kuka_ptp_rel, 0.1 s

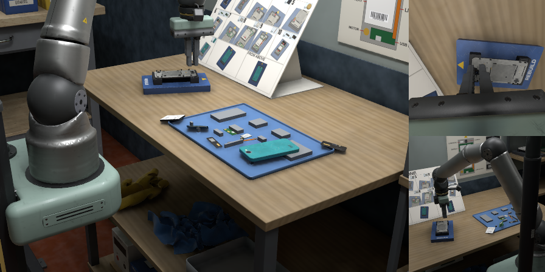R joints -39 24 -17 99 7 59 125, 495 221 79, -1 -2 -100, -97 25 0, 8. Torso joints 381. Camera -277 -1045 531, 49 77 -42, 84 -54 0

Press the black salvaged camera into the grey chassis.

PTP_REL {A1 -0.22, A2 0.70, A3 -0.32, A4 0.20, A5 0.58, A6 -0.87, A7 2.12}
GRIP(6.9)
